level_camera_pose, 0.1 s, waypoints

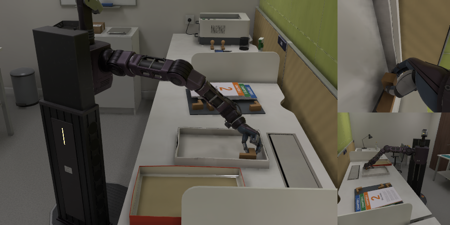R 338 772 1267, -3 74 -67, 100 0 -6, 20, tips 13 22 105, 20 54 105, 6 54 106, -9 35 47, -18 35 43. Base. Camera 812, 0 42 91, 100 1 0
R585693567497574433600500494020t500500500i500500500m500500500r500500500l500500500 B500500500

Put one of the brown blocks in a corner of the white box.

R584697567497574433600499494006t502523493i498490497m498488495r501499501
